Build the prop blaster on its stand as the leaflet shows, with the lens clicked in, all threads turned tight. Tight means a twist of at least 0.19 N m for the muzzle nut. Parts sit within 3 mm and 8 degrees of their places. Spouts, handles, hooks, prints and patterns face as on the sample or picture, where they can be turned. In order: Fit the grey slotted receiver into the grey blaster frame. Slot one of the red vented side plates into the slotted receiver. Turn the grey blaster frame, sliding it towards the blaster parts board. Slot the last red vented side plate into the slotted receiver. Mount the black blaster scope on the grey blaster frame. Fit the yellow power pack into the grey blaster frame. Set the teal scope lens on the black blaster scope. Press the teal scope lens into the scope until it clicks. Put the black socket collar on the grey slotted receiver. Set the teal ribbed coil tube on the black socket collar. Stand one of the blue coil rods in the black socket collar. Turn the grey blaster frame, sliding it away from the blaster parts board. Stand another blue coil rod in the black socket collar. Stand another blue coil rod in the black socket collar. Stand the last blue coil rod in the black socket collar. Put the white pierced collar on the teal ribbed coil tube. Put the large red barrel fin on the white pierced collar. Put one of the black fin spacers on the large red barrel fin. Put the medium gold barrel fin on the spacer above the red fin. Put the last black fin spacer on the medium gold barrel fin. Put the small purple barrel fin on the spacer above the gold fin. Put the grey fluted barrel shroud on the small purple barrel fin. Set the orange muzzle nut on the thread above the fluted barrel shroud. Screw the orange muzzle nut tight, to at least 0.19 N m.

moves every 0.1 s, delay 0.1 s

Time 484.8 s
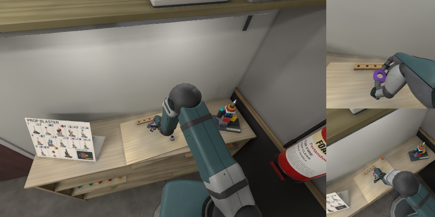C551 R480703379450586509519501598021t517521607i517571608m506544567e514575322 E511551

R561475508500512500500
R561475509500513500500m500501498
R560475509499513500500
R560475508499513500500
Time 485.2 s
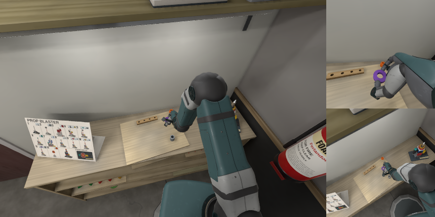C551 R506693383452586518537501593022t517521607i517571608m506545563e528565320 E511551

R561475508500513499500
R561475508500513499500
R561475508500513500500
R561476508499513500500
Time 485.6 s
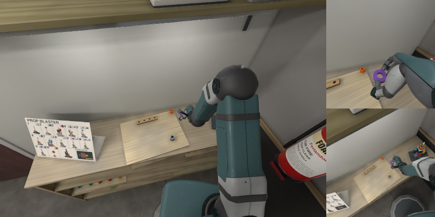C551 R531682386456586526554502584022t517521607i517571608m506545563e542556314 E511551

R562476508499512499500
R562476508500512499500
R562477507500512499500
R562477508500512499500
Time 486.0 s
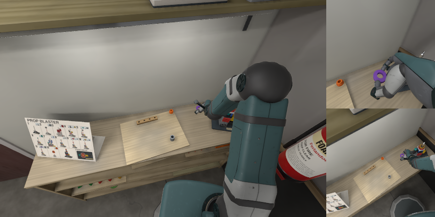C551 R556672390462586533568502573022t517521607i517571608m506545563e552550308 E511551

R562478508500511499500
R562479508501511499500
R562480508501510499500
R559482507500510499500t499503499
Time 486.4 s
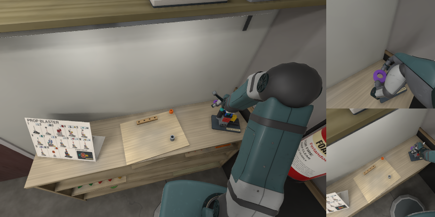C551 R582662393468586539579502561022t517521607i517571608m506545563e561547303 E511551

R553485506500509500500
R542491505500507500500t500503499
R531498503500505500500t500502499m500499501
R520505502500503500500i500496499m500499502
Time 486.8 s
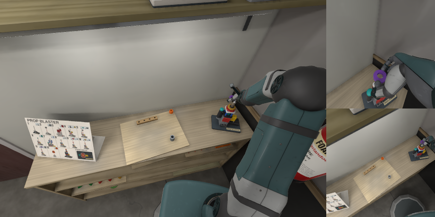C551 R603656397473586543586502550022t516522607i517571608m506545563e568548302 E511551

R511510501500502500500t500501499i500497499m500499503
R505507500m500500503
R502503499m500500503
hold
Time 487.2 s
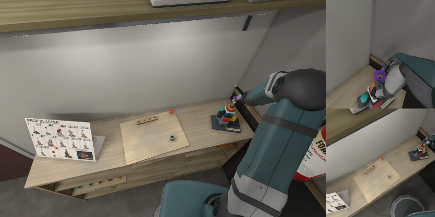C551 R609659397474586544588502548021t517521606i517571608m506544566e570551303 E511551

hold
hold
R500505501
R501510501501501501500
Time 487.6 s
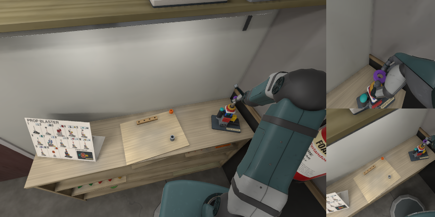C551 R609659397475586544588502547021t517521606i517571608m506544567e571551303 E511551

R501514500
R500517500
R500525500
R500530500
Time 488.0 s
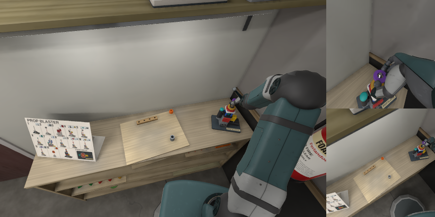C551 R609665398474586545588502547021t517521606i517571608m506544567e572554306 E511551

R500526500
R500516499
R500507499
hold
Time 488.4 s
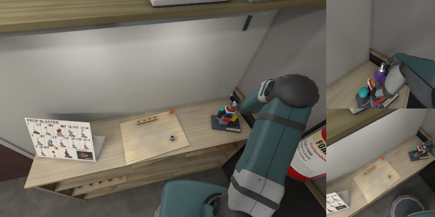C551 R609675397474586545588502547022t517521606i517571608m506544567e574560311 E511551

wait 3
Ri500498499
Rt499500500i500499500
Rt500498500i500502500
Rt498496500i499504500
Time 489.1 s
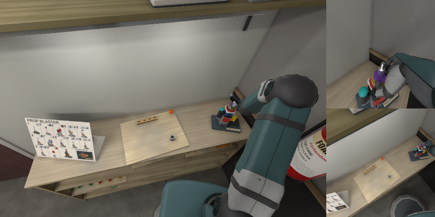C551 R609675397474586545588502547022t517521606i517572608m506544567e575560311 E511551

Rt498495501i499505500
Rt500497501m500500501
Rt501499500m500499504
Rm500499505
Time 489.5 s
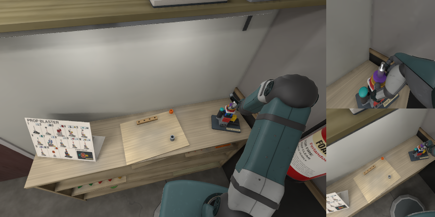C551 R609675397474586545588502547029t515517607i516577608m506544568e575560311 E511551

R500497498m500500504
R500492494m500500503
R499485488500501500500
R497479481
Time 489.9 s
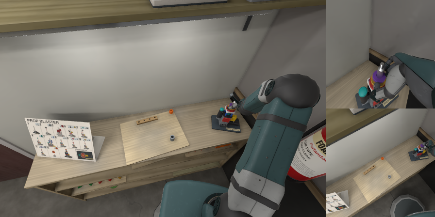C551 R609674396475586545589502546029t516517607i516577608m506544573e574559310 E511551

R489480478500500500500
R477486480500498500500
R473493486500497500500
R476498492499497500500
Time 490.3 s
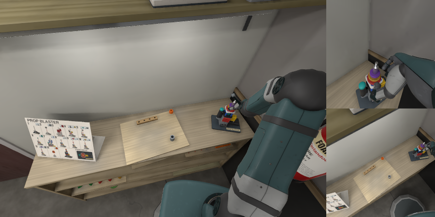C551 R604666388474586545588502547029t516517607i516577608m506543574e570551303 E511551

R485500496499497500500
R493501498
hold
R499500501
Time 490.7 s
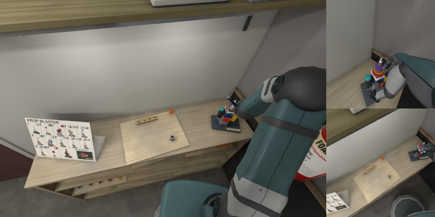C551 R598666385473586543587502550029t516517607i516577608m506543574e568548301 E511551

hold
hold
hold
R493504498500499500500
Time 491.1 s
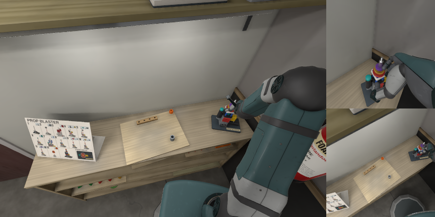C551 R597666385473586543587502550029t516517607i516577608m506543574e567548302 E511551

R487507497500498500500
R485508496500497499500
R486507497499497499500
R491505498499498500500
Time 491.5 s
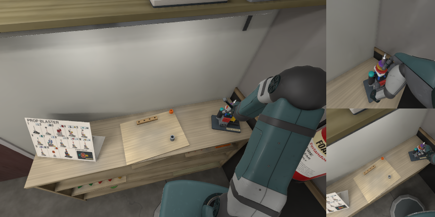C551 R593668384472586542585502553029t516517607i516577608m506543574e567549302 E511551

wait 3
Rt500499501i500501501
Rt501495508i499507509
Rt501487515i498517516
Rt498478514i499522513
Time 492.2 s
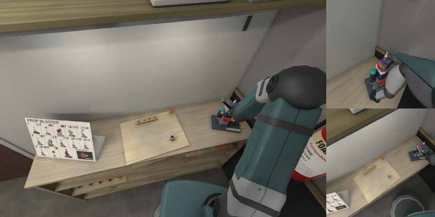C551 R591669384471586541584502554032t516515609i515580612m506543574e566549303 E511551

Rt498479508i501515506
Rt500486502i502509500
Rt500494499i501504499
Rt500497499
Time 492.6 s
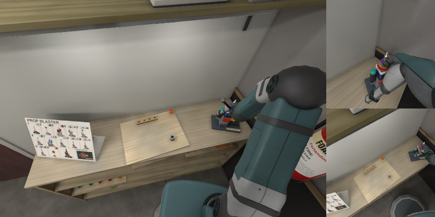C551 R591669384471586541584502554068t515490624i515604624m506543574e566549303 E511551

hold
hold
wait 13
R493503499500498499500t500517501i500487501
R485507497499496499500
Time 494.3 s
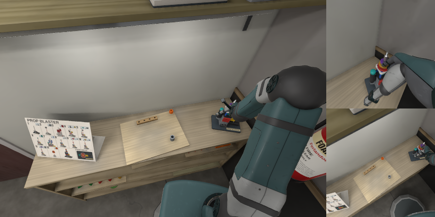C551 R591669384471586541584502554071t516488623i515604624m506543574e566549303 E511551

R475513494499494499500t500515501i500488500
R466517492498492498500t500513500i500490500
R457522490498489497500t500513500i500488500
R450525489498487497500t500506500i500489500
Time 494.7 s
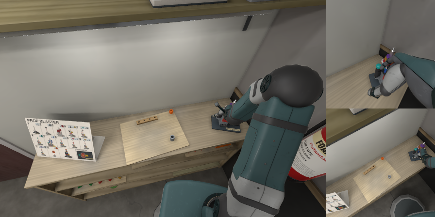C551 R581674381470588537579501561043t516507624i515588625m506543574e563550306 E511551

R446527488497486497500t500504500i500495500
R445526488497485497500i500497500
R445526488498484497500t500503500
R445527487498484497500i500495500
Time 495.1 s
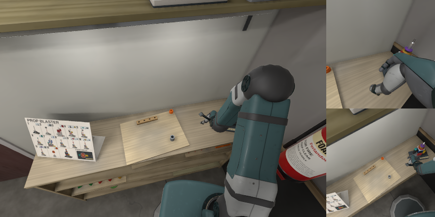C551 R560685376467590528565500576031t515515624i515578626m506543574e556555312 E511551

R445527487498484497500t500511499i501487498m500500498
R445527487498483497500t500501500i500501500m500500501
R445526487498483497500m500500501
R447525487499483497500
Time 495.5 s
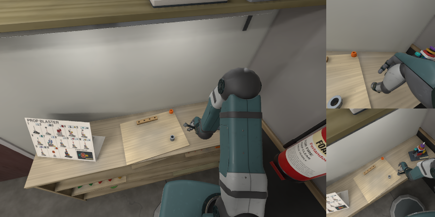C551 R537697370467593517545500589020t516522624i516570625m506543573e545563320 E511551

R453523488499484497500
R460519490499487497500t500499500
R471513493499491498500
R480508495500494499500
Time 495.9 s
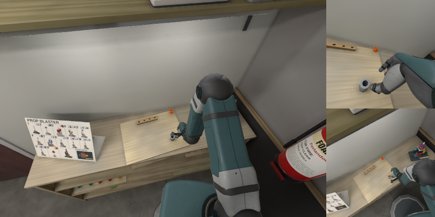C551 R518707365469595508524500597027t515518624i515577626m506543574e532571324 E511551

R490504497500497500500
R496502499
R499500500
hold
